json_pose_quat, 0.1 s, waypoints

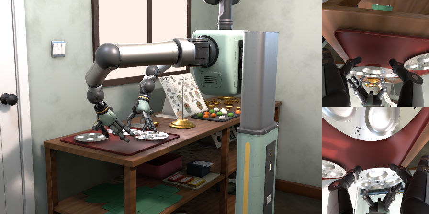R 483 87 76, -3 47 -88, -100 0 3, 68, tips 0 -43 145, 23 101 131, 0 43 146, -23 101 131. L 484 250 74, -1 -49 -87, 100 0 -1, 67, tips 0 44 145, 23 -100 131, 0 -41 147, -23 -96 135. Base. Camera -714 1645 532, 55 -82 -17, -83 -56 0
{"right": {"position": [0.483, 0.087, 0.076], "rotation": [0.160, -0.685, 0.687, 0.181], "gripper": 0.068, "thumb": [0.000, -0.043, 0.145], "index": [0.023, 0.101, 0.131], "middle": [0.000, 0.043, 0.146], "ring": [-0.023, 0.101, 0.131]}, "left": {"position": [0.484, 0.250, 0.074], "rotation": [0.173, 0.684, 0.684, -0.183], "gripper": 0.067, "thumb": [0.000, 0.044, 0.145], "index": [0.023, -0.100, 0.131], "middle": [0.000, -0.041, 0.147], "ring": [-0.023, -0.096, 0.135]}, "base": [0.000, 0.000, 0.000]}

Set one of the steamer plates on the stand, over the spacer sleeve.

{"right": {"position": [0.513, 0.065, 0.109], "rotation": [0.184, -0.678, 0.682, 0.204], "gripper": 0.064, "middle": [0.000, 0.040, 0.146]}, "left": {"position": [0.514, 0.223, 0.107], "rotation": [0.194, 0.681, 0.676, -0.203], "gripper": 0.065, "thumb": [0.000, 0.043, 0.145], "ring": [-0.023, -0.102, 0.130]}, "base": [-0.001, 0.000, 0.000]}
